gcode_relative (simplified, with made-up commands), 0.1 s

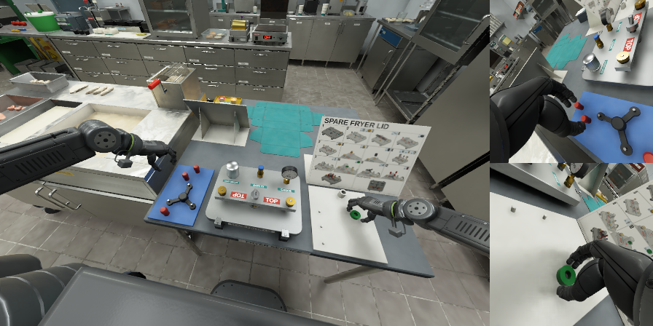R 466 -367 825, 0 1 -100, 74 67 0, 41, tips 13 13 104, 20 66 106, 5 66 105, -8 34 55, -18 33 50. L 441 348 1004, -1 0 -100, -82 57 1, 35, tips 13 -15 104, 20 -63 106, 5 -63 105, -8 -34 55, -18 -33 50. Base. Camera 129 14 1437, 64 12 -76, 18 -98 0

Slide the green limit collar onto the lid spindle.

T1 G91 G1 X0.1 Y0.5 Z-0.7 A0.0 B0.0 C0.0 S39.8
T1 M100 (thumb) 0.0 1.4 0.0
T1 M100 (index) -0.8 -1.2 -0.5
T2 G91 G1 X-1.4 Y-1.2 Z-2.8 A0.0 B0.0 C-0.5 S36.3
T2 M100 (thumb) -0.3 1.6 0.0
T2 M100 (index) 0.0 -1.2 0.0
T2 M100 (middle) 0.5 -1.5 0.0
